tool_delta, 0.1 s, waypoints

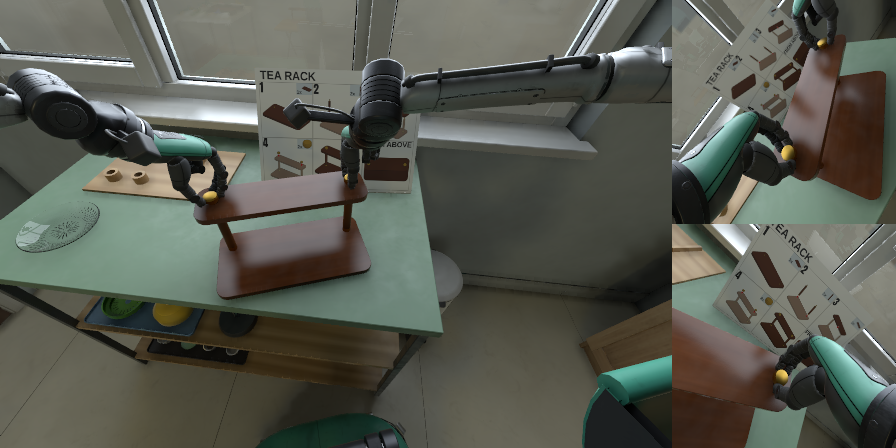R 37 324 414, 0 100 0, -4 0 100, 18, tips 14 30 124, 24 62 125, 6 63 125, -10 43 56, -22 42 51. L -222 323 355, 0 100 0, -54 0 -84, 18, tips 15 -29 124, 24 -63 126, 6 -62 124, -10 -43 56, -22 -42 51. Base. Head -11 41. Camera 495, 2 75 67, 100 -2 0

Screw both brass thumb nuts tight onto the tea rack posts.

R503500499500499587486t505513497i499495498m500494498r500499501l500500500 L498499500500500588484t502487497i498508498m500503499r500500500l501500501 B500500500 E501501
